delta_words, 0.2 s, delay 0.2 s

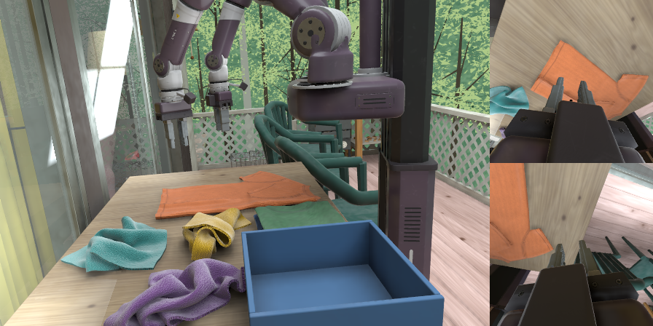R -93 210 1291, 1 100 -1, -48 1 88, 30. L -215 214 1090, 1 100 -1, 83 0 55, 30. Base. Camera 373, -2 26 97, 100 8 0

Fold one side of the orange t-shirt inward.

R right 0 L right 0 B500505450
